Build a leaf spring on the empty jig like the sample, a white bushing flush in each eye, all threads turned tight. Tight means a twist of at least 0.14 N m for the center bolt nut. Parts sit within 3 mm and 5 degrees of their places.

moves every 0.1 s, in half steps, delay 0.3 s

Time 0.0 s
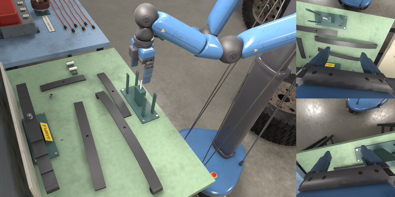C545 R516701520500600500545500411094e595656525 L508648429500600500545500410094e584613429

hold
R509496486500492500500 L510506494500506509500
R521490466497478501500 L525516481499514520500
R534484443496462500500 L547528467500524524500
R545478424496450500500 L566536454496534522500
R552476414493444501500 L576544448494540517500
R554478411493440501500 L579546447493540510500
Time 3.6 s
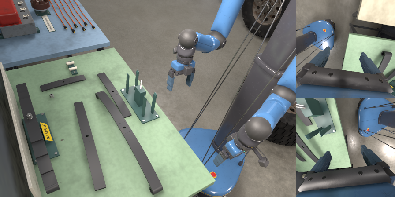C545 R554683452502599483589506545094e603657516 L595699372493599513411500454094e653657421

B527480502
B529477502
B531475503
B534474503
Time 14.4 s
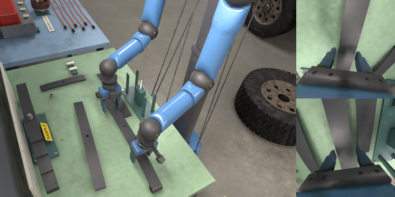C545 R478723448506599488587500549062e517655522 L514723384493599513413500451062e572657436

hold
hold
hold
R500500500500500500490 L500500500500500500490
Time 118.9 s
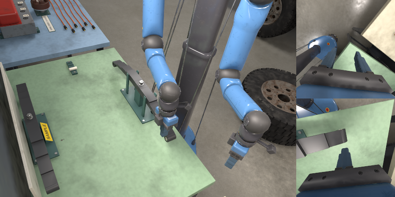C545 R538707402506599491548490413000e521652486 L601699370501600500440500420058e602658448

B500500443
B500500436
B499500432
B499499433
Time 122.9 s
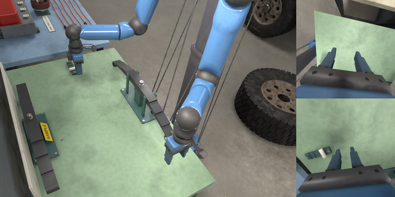C545 R426716509501600498540498408030e501654532 L545699370501600500413500451058e578658441

R461528543502492501500
R485532519
R497522505502498501500
R500508500
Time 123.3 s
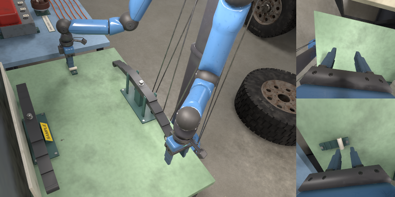C545 R412719524501600499546499411030e490650535 L545699370501600500413500451058e578658441

hold
R500500500
hold
hold
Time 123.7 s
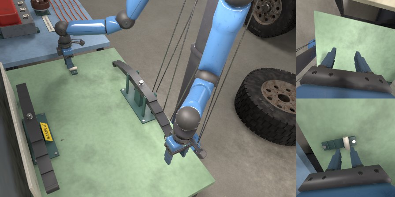C545 R411723525500600500547500412030e489649535 L545699370501600500413500451058e578658441

R503512495500498500500
R506522489
R503524490
R502520496
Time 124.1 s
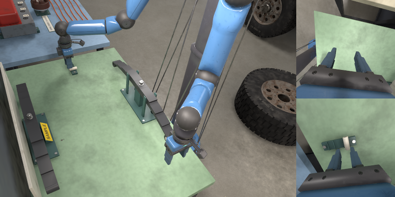C545 R411724525500600500547500412030e489649535 L545699370501600500413500451058e578658441

R500512500
R500504500
hold
R500498500500498500480
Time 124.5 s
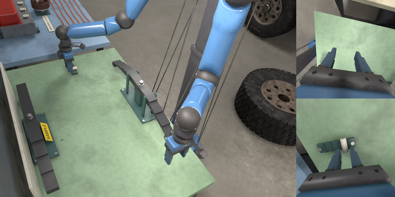C545 R412729524501600500548500412030e488649534 L545699370501600500413500451058e578658441

hold
R500500500
hold
hold
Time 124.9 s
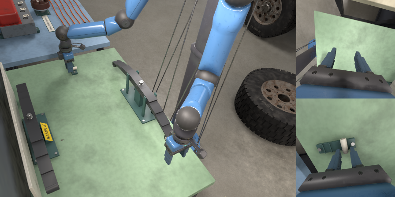C545 R411729524500600500549500413030e488649534 L545699370501600500413500451058e578658441

hold
hold
hold
R504476500
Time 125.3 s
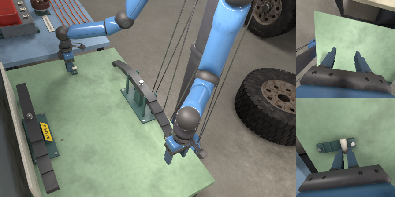C545 R411729524500600500549500413016e488649534 L545699370501600500413500451058e578658441

R516454500502502501500
R550456500504502502500
R581468501504500502500
R599480501505500503500
R604490501505500503500
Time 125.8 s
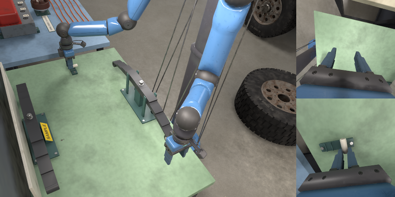C545 R416722524499600501548501412016e495652535 L545699370501600500413501451058e578658441

R606496501505500503500
R606498501506500501500
R602498501506500501500
R595498501504500502500
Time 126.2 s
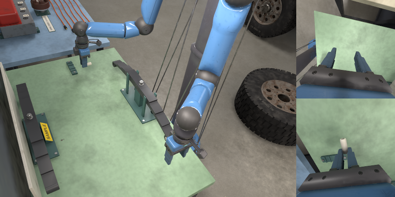C545 R436719524497600504548505412016e513657537 L545699370501600500413500451058e578658441

R572498501504500502500
R549498502
R525500500
R509500500
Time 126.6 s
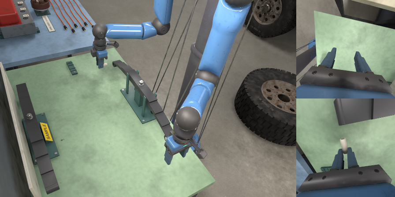C545 R457718524495600508548510413016e535657542 L545699370501600500413501451058e578658441

hold
R500500500
hold
hold
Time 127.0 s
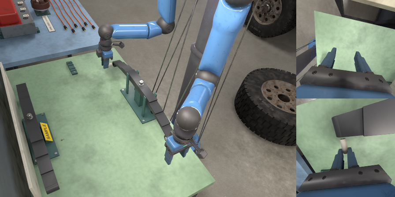C545 R462718524495599509548510413016e541657544 L545699370501600500413500451058e578658441

R503500499
R504502497
R507502499501500498500
R509500505
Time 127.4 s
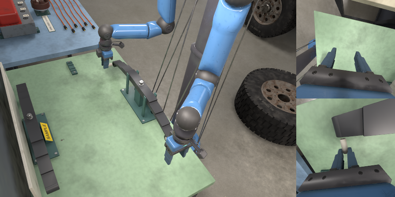C545 R462718524495599509548510413016e541657544 L545699370501600500413500451058e578658441

R509500505
R511500506
R511498506
R511498506
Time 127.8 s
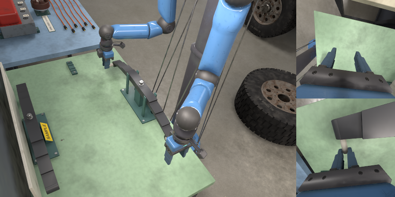C545 R464719524496599509548510413016e542656545 L545699370501600500413500451058e578658441

R512500507
R511500506500500500500
R511500506
R511500506
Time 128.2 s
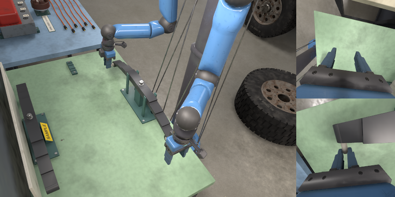C545 R466719526496599509548510413016e545656545 L545699370501600500413500451058e578658441

R511500506
R509500505
R509500505
R507500504
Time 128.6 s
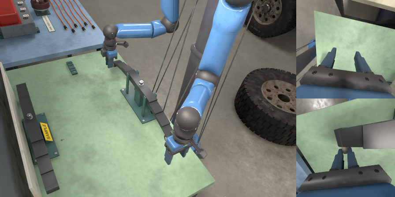C545 R469719527495599509548510413016e547655546 L545699370501600500413500451058e578658441

hold
hold
R500500500500500500510
R500500500500500500508
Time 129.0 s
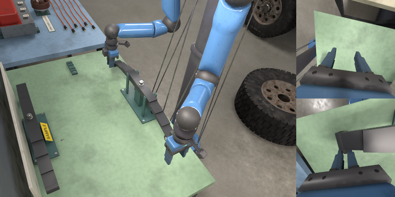C545 R470719528495599509548510413016e549655546 L545699370501600500413500451058e578658441

hold
hold
hold
hold
hold
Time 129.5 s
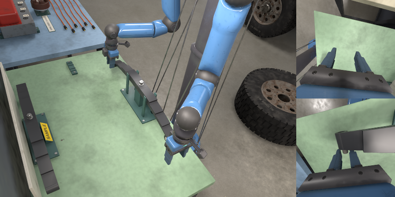C545 R470719528495599509548510413026e549655546 L545699370501600500413500451058e578658441

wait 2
R484504491
R470510484
R474524488
R489532499
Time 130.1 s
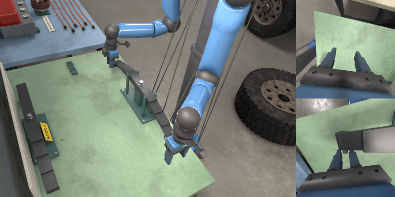C545 R469719527495599509548510413024e547655546 L545699370501600500413500451058e578658441

R499522502499500502500
hold
hold
R500498500500500500476
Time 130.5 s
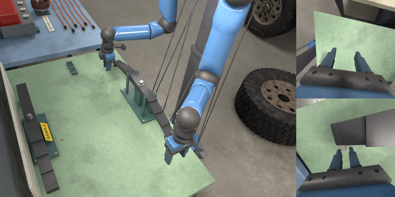C545 R465724526496599509548510413024e543656545 L545699370501600500413501451058e578658441

hold
hold
hold
hold
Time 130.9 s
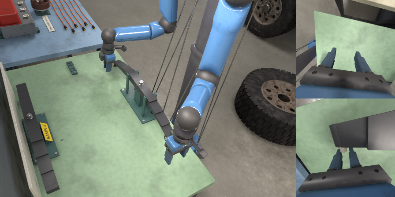C545 R465724526495599509548510413024e544656545 L545699370501600500413500451058e578658441

R500500500
hold
hold
hold
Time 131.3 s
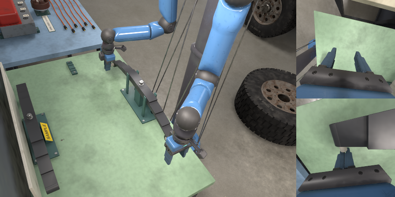C545 R465724526495599509548510413000e544656545 L545699370501600500413500451058e578658441

R509500505
R518500510
R519498510
R519498510
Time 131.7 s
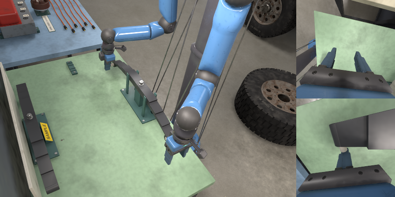C545 R466725526495599509548510413000e544656545 L545699370501600500413500451058e578658441

R514500508
R509500505
R505500503
hold
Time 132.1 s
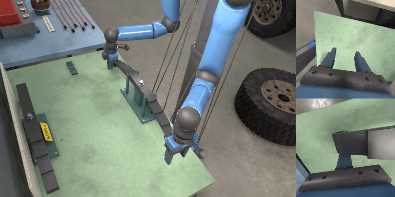C545 R469724528495599509548510413000e548655546 L545699370501600500413500451058e578658441

hold
hold
hold
hold
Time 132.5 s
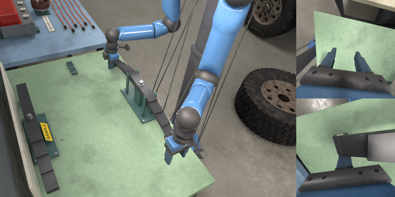C545 R470724528495599509548510413000e549655546 L545699370501600500413500451058e578658441

R483494493
R464486487500500500540
R452464497500500500540
R450440512500500500540
R458426527500500500540
R468422537500500500540
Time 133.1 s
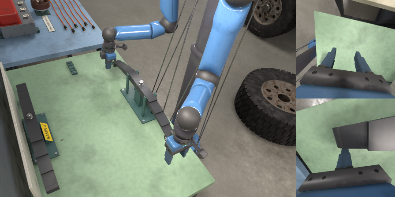C545 R465722527495599509548510413000e545656545 L545699370501600500413500451058e578658441

R476422540500500500540
R477428538502500501535
R482444529
R488462518
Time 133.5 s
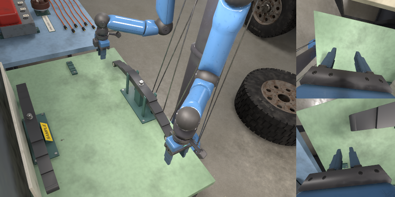C545 R456703534495599509548510413039e537657541 L545699370501600500413500451058e578658441

R493482510
hold
hold
hold
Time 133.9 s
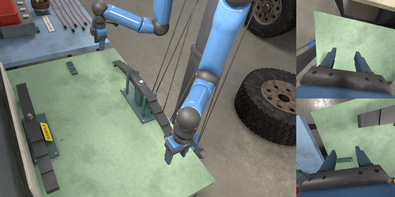C545 R453695539494599509548511413059e533657540 L545699370501600500413500451058e578658441

hold
hold
hold
hold
hold
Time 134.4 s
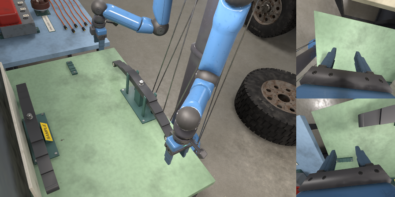C545 R453695539495599510548511413059e533658540 L545699370501600500413500451058e578658441

hold
hold
hold
hold
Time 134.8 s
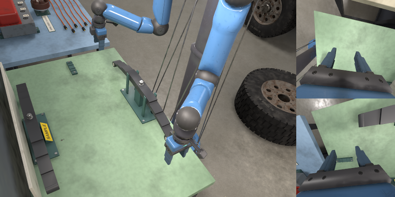C545 R453695539495599510548511413059e533658540 L545699370501600500413500451058e578658441

hold
hold
hold
hold
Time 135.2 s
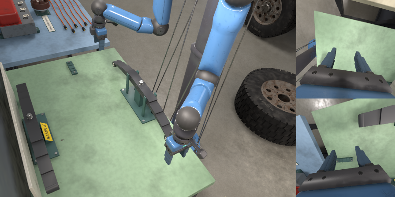C545 R453695539495599510548511413059e533658540 L545699370501600500413500451058e578658441

done
